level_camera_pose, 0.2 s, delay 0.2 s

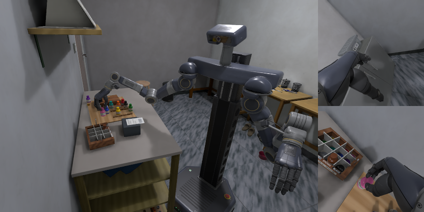R -380 551 1074, 0 100 0, -83 0 -56, 13, tips 15 32 124, 24 58 126, 6 61 125, -9 41 58, -21 40 53. L 443 508 453, -12 98 -16, 58 20 79, 96, tips 15 12 123, 21 -106 124, 4 -106 125, -13 -107 122, -28 -104 102. Base. Camera 680, 1 44 90, 100 -3 0
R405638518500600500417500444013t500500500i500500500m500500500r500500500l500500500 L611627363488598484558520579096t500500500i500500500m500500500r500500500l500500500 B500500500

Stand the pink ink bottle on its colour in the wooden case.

R397629495500600500408499461000t501514496i499493498m500493497r499501499l500501499
